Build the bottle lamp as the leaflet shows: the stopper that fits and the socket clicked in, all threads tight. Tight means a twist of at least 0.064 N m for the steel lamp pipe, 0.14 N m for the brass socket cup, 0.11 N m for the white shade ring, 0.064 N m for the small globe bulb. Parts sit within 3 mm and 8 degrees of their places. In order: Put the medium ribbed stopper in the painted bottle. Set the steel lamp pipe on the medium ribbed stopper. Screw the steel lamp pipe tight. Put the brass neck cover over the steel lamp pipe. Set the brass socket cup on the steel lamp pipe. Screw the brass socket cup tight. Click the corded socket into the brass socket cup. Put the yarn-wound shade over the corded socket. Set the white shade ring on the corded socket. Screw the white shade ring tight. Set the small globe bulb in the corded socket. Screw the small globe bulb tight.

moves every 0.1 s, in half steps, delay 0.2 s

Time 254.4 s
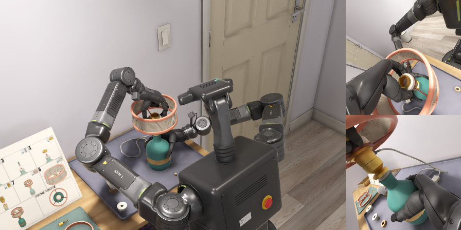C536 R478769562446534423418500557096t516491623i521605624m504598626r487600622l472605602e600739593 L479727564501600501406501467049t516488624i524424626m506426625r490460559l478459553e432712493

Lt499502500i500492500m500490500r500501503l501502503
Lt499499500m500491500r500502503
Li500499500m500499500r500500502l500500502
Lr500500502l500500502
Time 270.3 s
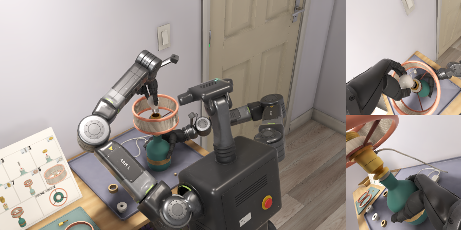C536 R478770562445534423418499558096t515490623i521604624m504598626r487600622l472606600e600740592 L478707564515599495542490410037t515481625i524429626m507428625r490457556l478458551e438682482

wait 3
L499496494
hold
hold
L499498496
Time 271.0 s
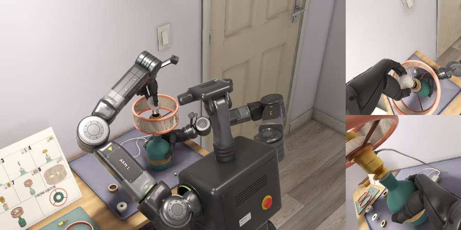C536 R478770562445534423418499558094t515491622i521603624m504597626r487599622l472606600e600740592 L478707564515599496542490410037t515481625i524429626m507428625r490457556l478458551e438683481

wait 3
Lt502487498
L503500497501500506500
L507502496502500516500
L513502495504500526500
Rt500503501i500499501m500494500r500497500 L511504495503500522500
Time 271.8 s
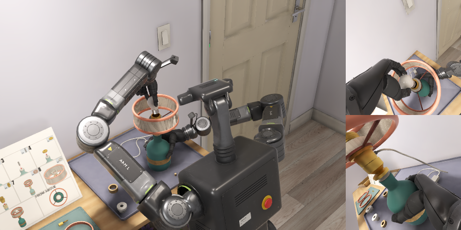C536 R478770562445534423418499558094t515491622i521603624m504597626r487599622l472606600e600740592 L477707564514599496542490410038t515481625i524429626m507428625r490457556l478458551e438682481

L507506496
L502508498
Ri500496501 L498510498
L497510497
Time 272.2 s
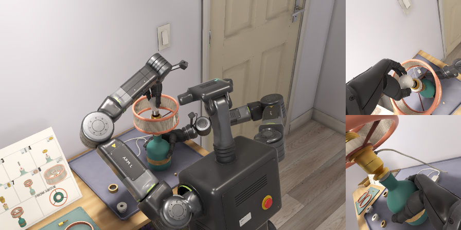C536 R478769562445533423419499558096t515490622i521605624m504597626r487599622l472606600e600740592 L479709564501600497543497410038t516481625i524429626m506428625r490457556l478458551e441680482

L499510496
L501508496
L499506496
L499504496
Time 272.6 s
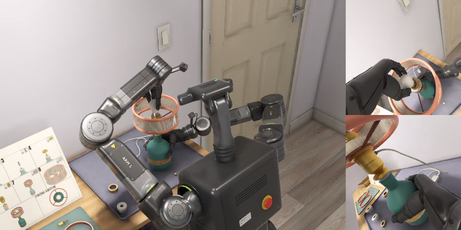C536 R478769562445533423418499558096t515490623i520604624m504597626r487599622l472606600e600740592 L479711564501600497543497410037t516481625i524429626m506428625r490457556l478458551e440681482

L499502496
hold
hold
L499500496504538499500
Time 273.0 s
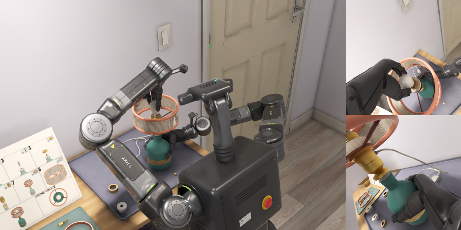C536 R478769562445533423418499558096t515490623i520604624m504597626r487599622l472606600e600740592 L479712564501600497543497410037t516481625i524428626m506429625r490457556l478458551e440681482

L501500496506576501500e453548484
L499500494504596499500
L501500496502600500500
L502502498502602500500e475564516
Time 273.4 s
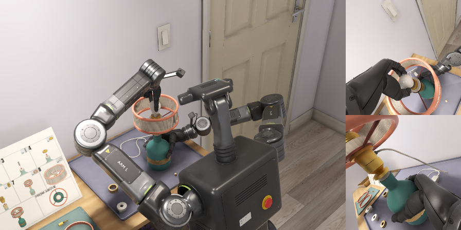C536 R478769563445534423419499558096t515490623i520604624m504598626r487599622l472606600e600740592 L479712564500600499513499401037t516481625i524428626m506429625r490457556l478458551e435685481

L502502498502602500500
L501500496500600500500
L503500495500600498500
L503502495500602498500
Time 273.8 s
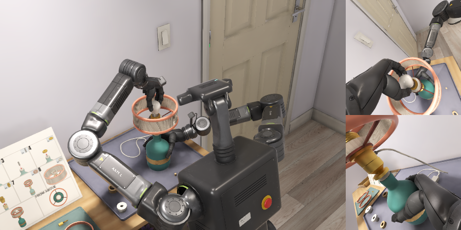C536 R478769563445534424419499558096t515491623i520605624m504598626r487599622l472606600e600740593 L479712564500600500448500414037t516481625i524428626m506429625r490457556l478458551e430697483

L503502493502596498500t500491499i499506499m500504500e540520559
L503500493502562500500t500497500i500502500m500501500
L501500494500524500500t501500500i500499500m500499500
Lt501501500i500498500
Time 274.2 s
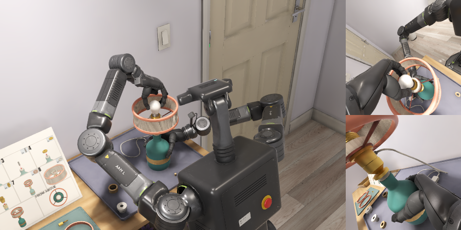C536 R478769563445533424419499558096t515491623i520605624m504598626r487600622l472606600e600740593 L479712564500600500407500463038t515481625i524429626m506428625r490457556l478458551e435704494

Lt501502500i500498500m500498500
Lt501502500i500497500m500498500
Lt501505500i500493500m500494500r500501501l500501501
Lt500504500m500493500r500501502
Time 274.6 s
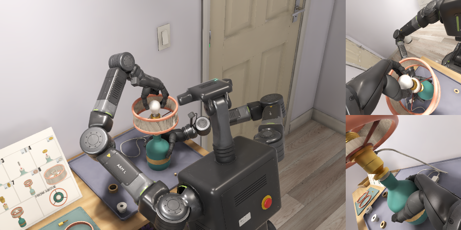C536 R478769563445534424419499558096t515491623i520605624m504598626r487600622l472606600e600740593 L479713564500600500406500467042t515484625i524426626m506426625r490457556l478458551e437704495

Lt499502500m500495500r500502506l501502505
Lm500499500r500501504l501501504
L500498498r500501507l501502504
Lt500499500l500500504
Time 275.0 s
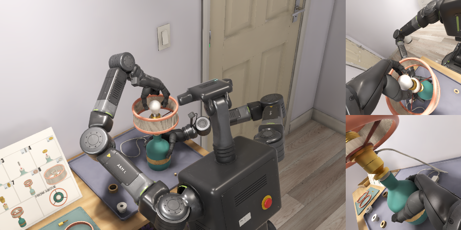C536 R478769563445533424419499558096t515491623i520605624m504598626r487600622l472606600e600740593 L480713564500600500406500467053t515487625i524420626m506419625r490459560l479460554e437704495

L500498498500478500500r500501503
L499498496500436500500r500500502l500500502
L497498495500402502500
L497498495502390500500e467460434
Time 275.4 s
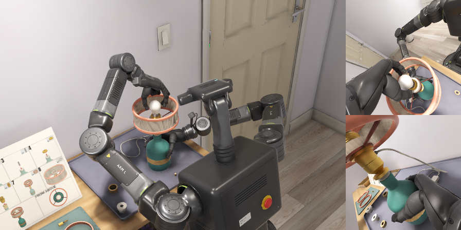C536 R478769563445533423419499558096t515491623i520605624m504598626r487599622l472606600e600740593 L480713564500600499409500458052t515487625i524420626m506420625r490460565l479461559e436704495

L500496498502390500500
L500496498502390500500
L502498498500386500500
L500498498502388498500
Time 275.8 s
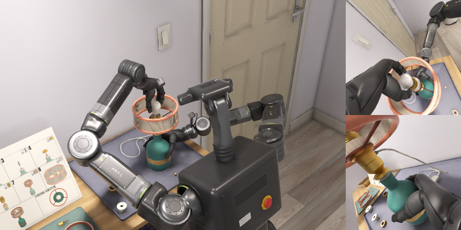C536 R478769562445534423419499558096t515491623i520605624m504598626r487599622l472606600e601740592 L479713564499600500461499408052t515487625i524420626m506420625r490459566l479461559e430697483

L500498498502388498500e555428508
L498498498500388500500
L500496498500388500500
L500496498500388500500e588450544
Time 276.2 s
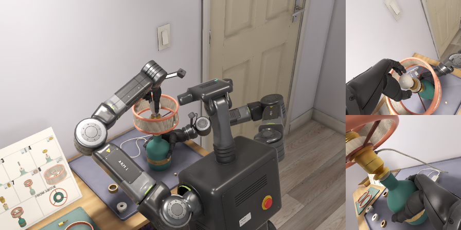C536 R478769562445533423418499558096t515491623i520605624m504598626r487599622l472606600e600740592 L479713564500600500535500406052t515487625i524420626m506420625r490459566l479461559e436684480

L499498496500388500500
L499498496500388500500e600468551
L499498496500388500500t500495500i500506500m500505500
L499498496500386500500e602492555
